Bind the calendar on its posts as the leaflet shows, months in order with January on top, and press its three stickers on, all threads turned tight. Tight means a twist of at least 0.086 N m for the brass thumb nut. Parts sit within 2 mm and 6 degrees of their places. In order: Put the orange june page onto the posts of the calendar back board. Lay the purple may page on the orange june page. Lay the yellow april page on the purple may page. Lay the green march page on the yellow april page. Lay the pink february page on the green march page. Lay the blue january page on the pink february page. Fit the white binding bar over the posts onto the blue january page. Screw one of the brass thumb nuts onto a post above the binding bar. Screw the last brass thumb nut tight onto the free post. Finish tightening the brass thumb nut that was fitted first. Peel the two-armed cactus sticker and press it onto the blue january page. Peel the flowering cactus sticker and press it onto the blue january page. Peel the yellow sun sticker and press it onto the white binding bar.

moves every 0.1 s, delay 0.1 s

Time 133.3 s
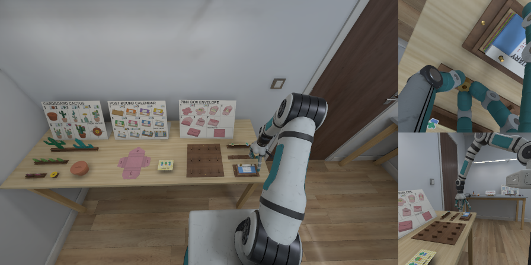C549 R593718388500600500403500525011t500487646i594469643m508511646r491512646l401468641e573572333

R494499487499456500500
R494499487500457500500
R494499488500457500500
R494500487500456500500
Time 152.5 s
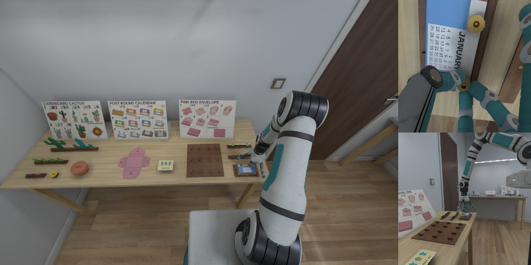C549 R588723376500600500576500565010t500487647i591470645m507510647r493512647l400467640e571570331

R500499499500554501500
R500500498500554500500
R500500498500553500500i499501501r502490495
R499499498500553500500
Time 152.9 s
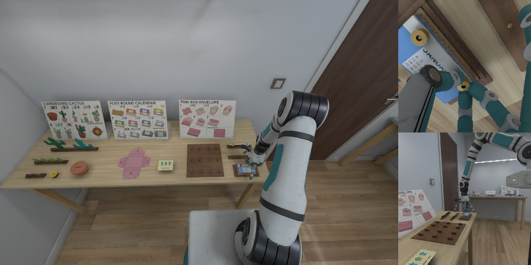C549 R588723376500600500600500492010t500486646i591470644m507510646r493512647l400467640e571570331

R499499498500554500500
R499499499500554500500
R500500499500553500500
R499500499500553500500r502489495
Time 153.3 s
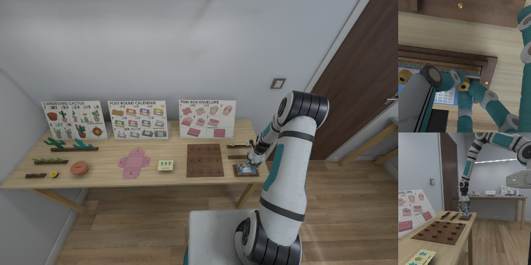C549 R588723376500600500564500423010t500487646i590471645m507510646r492511647l400467640e571570331

R499499499501553500500
R499499499501553500500
R499499499500540500500
R499499500500519500500
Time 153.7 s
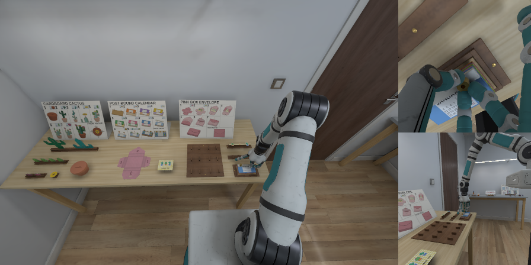C549 R588723376500600500493500400010t500486647i589471645m506510646r492511647l400467640e571570331

R499499500m496496497
hold
Rt500509496r502490495
R499499500500498500500t500504498m498498499r500495498
R499499500500497500500t500500499m499500500r499500500
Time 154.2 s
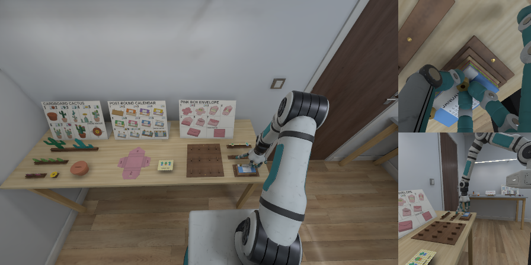C549 R588723376500600500484500401010t500486647i589471645m507510646r493512647l400467640e571570331

R499499500500483500500t500499500m500501500r500501500
R499499499500463500500r499501500
R500499499500451500500t500499500m500501499
R500499499501448500500t500499499m501501499r499502500
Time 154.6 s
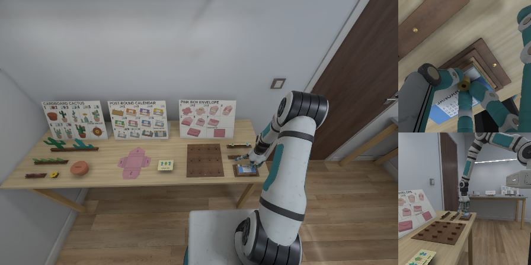C549 R587723376500600500511500401014t500484647i589471645m508511647r492513647l400467640e571570332

R500499499501447500500t500497499m503502499r498503500
R500499499500447500500
R500499499499447500500t500498500i502499499m502502500l499500499
R500499500500448500500i512496493r499501500l494498495
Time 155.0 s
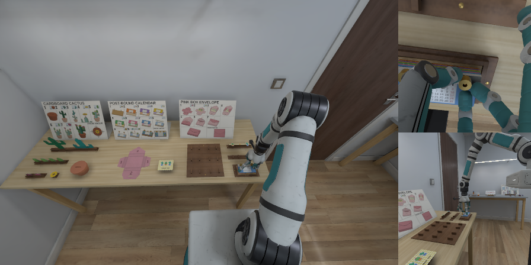C549 R587723376500600500578500437019t500482646i589471645m509513646r491515647l400467640e571570331

R500499500500448500500i513495492m501501501l495498496
R501499499500447500500i513496492l488496490
R501499499500447500500i512496491
R500499499500448500500i510497492r499499500l492498493
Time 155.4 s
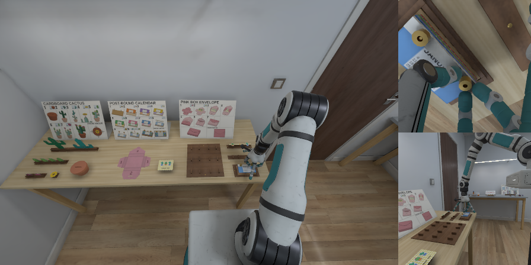C549 R588723376500600500599500510021t500481646i601467639m510515647r490516647l398467638e571570331

R500499499500448500500i508497493
R500500499500447500500
R500500499500447500500
R500499499500447500500
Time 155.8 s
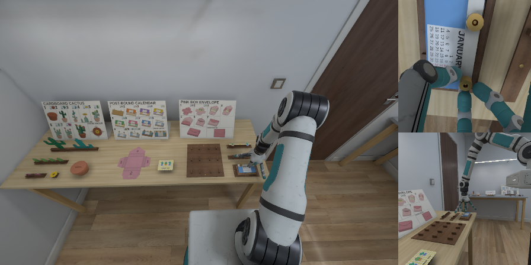C549 R588723376500600500563500577021t500481646i612464630m511515647r489515647l394466635e571570331

R500499499500447500500
R500499499500448500500
R500499499500448500500
R500499499500447500500
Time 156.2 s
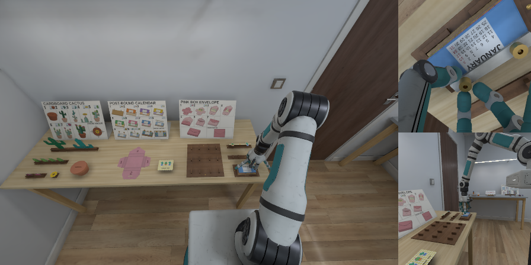C549 R588723376500600500490500600021t500481646i613463629m511515647r489515647l394466636e571570331

R500499499500447499500
R500499499500447499500
R500499500500448500500
R500499500500448500500
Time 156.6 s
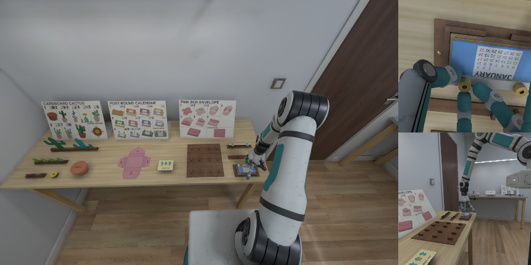C549 R588723376500600500423500563021t500481646i613463629m511515647r489515647l394466636e571570331

R500500499500447500500
R500499499500447500500
R500499499500448500500
R500499499500448500500
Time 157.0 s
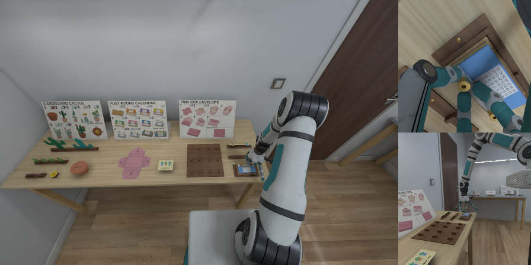C549 R588723376500600500400500490021t500481646i613463629m511515647r489515647l394466636e571570331

R500499499500447500500
R500499499501447500500
R500499499501461500500
R500499499500482500500
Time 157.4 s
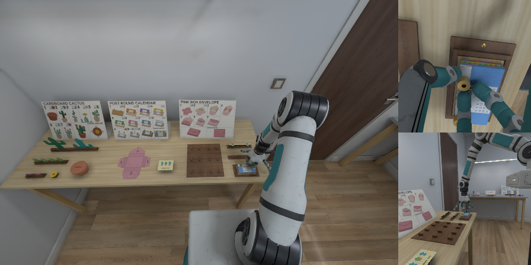C549 R587723376500600500436500423021t500481646i613463629m511515647r489515647l394466636e571570331

hold
hold
R500500499500502500500t500502500m499498500r502498500l493497493
R500500499500504500500t500505500m497496500r504496500
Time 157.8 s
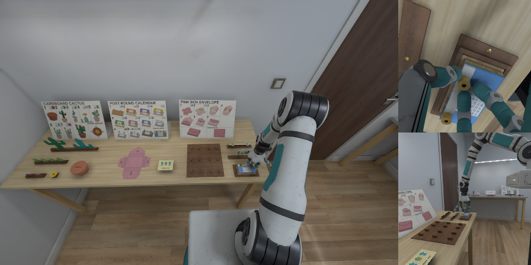C549 R587723376500600500449500414021t500481646i613463629m511515647r489515647l394466636e571570331

R500499499500505500500m497495500r504496500
R500499499500508500500t500505500m497495499r504495499
R500499499500524500500t500499500m497495500r504495500
R500499499500541500500t500502499m498498499r502497499
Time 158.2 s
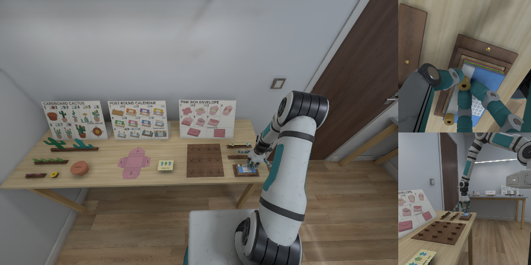C549 R587723376500600500443500418013t500485647i613463629m508511647r492511647l392465633e571570331

R501499499501550500500t500506496i498501501m497497497r502495496l497499497
R501500500501553500500t500510494i495502504m495496495r503493494l501501501
R500500499500553500500t500510495i494502505m495495496l504502503
R500499499500552500500i494502505m496494496r503492495l505502504
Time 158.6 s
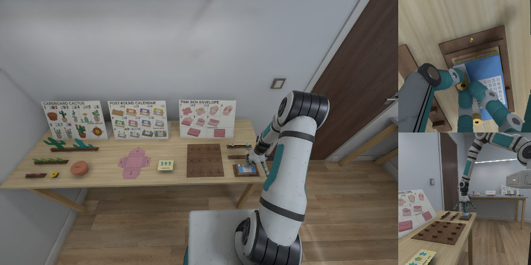C549 R588723376500600501404500473011t500485646i610464631m508510646r493511647l392465634e571570331

R500499499500552500500i494502505l504501503
R500499499500553500500i494502505l502500501
R500499499500553500500t500507496i494502504r503491495
R500499499500552501500i494502504
